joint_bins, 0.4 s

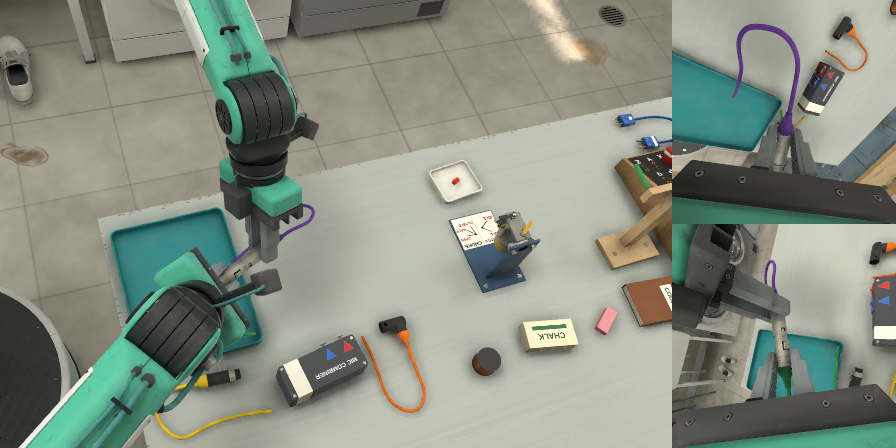R joints 85 12 -83 85 98 -56 16, 597 173 183, 0 66 -75, 80 -45 -40, 17. L joints 116 51 -120 103 108 -55 102, 627 236 182, 22 -32 -92, 81 -47 36, 17. Torso joints 625. Camera 724 -162 988, -2 50 -86, 94 30 15

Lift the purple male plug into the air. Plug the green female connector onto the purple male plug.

128 128 128 128 128 128 128 0 131 125 125 132 127 131 134 0 129
